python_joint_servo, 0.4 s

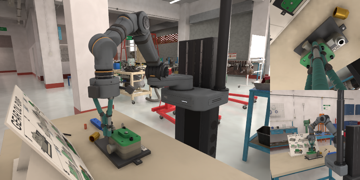R joints 15 -36 34 91 -18 64 4, 587 104 880, 0 -1 -100, 1 -100 1, 2. Torso joints 686. Base. Camera 816 610 1139, -56 -80 -19, -81 58 -3
arm.servo_j([0.259, -0.631, 0.597, 1.589, -0.311, 1.117, 0.066])
arm.gripper.move(0.002)
torso.move(0.686)
base.move(0.000, 0.000, 0.000)

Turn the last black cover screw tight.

arm.servo_j([0.294, -0.650, 0.556, 1.657, -0.296, 1.091, 0.057])
arm.gripper.move(0.000)
